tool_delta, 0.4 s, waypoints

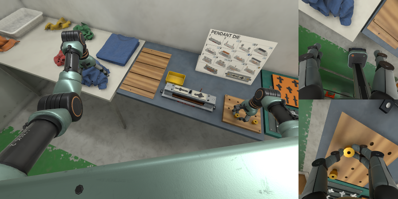R 549 758 323, 0 100 0, -16 0 99, 18, tips 0 -18 145, 12 17 147, -12 17 146. L -319 588 497, 0 100 0, 99 0 14, 126, tips 0 75 145, 12 -74 147, -12 -74 147. Base. Camera 807, 0 87 50, 100 0 0

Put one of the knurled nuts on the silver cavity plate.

R535513438500500485485t500510496i500491497m500493498 L499499500500500500500 B500500500
